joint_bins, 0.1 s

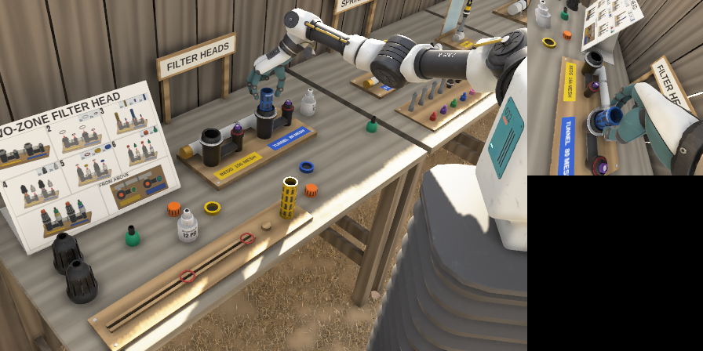R joints 42 47 41 63 -71 -56, 492 -614 169, -1 0 -100, 96 30 0, 46, tips 15 16 124, 24 77 126, 7 77 126, -10 41 64, -22 40 58. Torso joints 460. Base. Camera 416 720 987, 4 -76 -65, -99 -10 6

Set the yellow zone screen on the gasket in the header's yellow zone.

128 128 128 128 128 128 122 128 128 128 128 128 128 128 128 128 128 128 128 129 128 129 128 128 128 128
